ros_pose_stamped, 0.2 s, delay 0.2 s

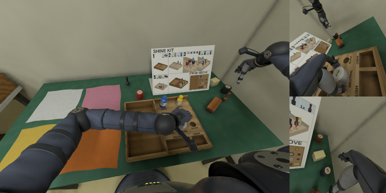R 500 -670 162, 0 1 -100, 77 -64 0, 96, tips 15 -12 123, 21 106 124, 4 106 125, -13 107 122, -28 104 102. L 324 -252 58, 10 -21 -97, -46 86 -23, 58, tips 15 -10 124, 23 -83 125, 7 -83 125, -10 -40 66, -21 -39 59. Base. Head -12 49. Camera 127 -17 544, 65 -14 -75, -21 -98 0
right_pose: {position: {x: 0.4999, y: -0.6695, z: 0.1620}, orientation: {x: -0.906, y: -0.424, z: -0.001, w: 0.002}}
right_gripper: {position: 0.0960}
right_thumb: {thumb_x: 0.0149, thumb_y: -0.0120, thumb_z: 0.1231}
right_index: {index_x: 0.0211, index_y: 0.1056, index_z: 0.1242}
right_middle: {middle_x: 0.0039, middle_y: 0.1063, middle_z: 0.1253}
right_ring: {ring_x: -0.0125, ring_y: 0.1067, ring_z: 0.1216}
right_little: {little_x: -0.0282, little_y: 0.1044, little_z: 0.1022}
left_pose: {position: {x: 0.3244, y: -0.2520, z: 0.0581}, orientation: {x: -0.242, y: 0.963, z: -0.115, w: 0.025}}
left_gripper: {position: 0.0578}
left_thumb: {thumb_x: 0.0151, thumb_y: -0.0101, thumb_z: 0.1244}
left_index: {index_x: 0.0234, index_y: -0.0829, index_z: 0.1254}
left_middle: {middle_x: 0.0067, middle_y: -0.0831, middle_z: 0.1255}
left_ring: {ring_x: -0.0098, ring_y: -0.0404, ring_z: 0.0661}
left_little: {little_x: -0.0211, little_y: -0.0389, little_z: 0.0590}
base: {forward: 0.0000, left: 0.0000, turn_left: 0.000}
head: {pan: -0.210, tilt: 0.847}

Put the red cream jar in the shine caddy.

right_pose: {position: {x: 0.4999, y: -0.6694, z: 0.1621}, orientation: {x: -0.906, y: -0.424, z: -0.001, w: 0.002}}
left_pose: {position: {x: 0.3253, y: -0.2512, z: 0.0902}, orientation: {x: -0.242, y: 0.963, z: -0.115, w: 0.025}}
left_thumb: {thumb_x: 0.0152, thumb_y: -0.0101, thumb_z: 0.1244}
left_index: {index_x: 0.0234, index_y: -0.0828, index_z: 0.1254}
left_middle: {middle_x: 0.0066, middle_y: -0.0833, middle_z: 0.1255}
left_ring: {ring_x: -0.0098, ring_y: -0.0404, ring_z: 0.0654}
left_little: {little_x: -0.0206, little_y: -0.0389, little_z: 0.0594}
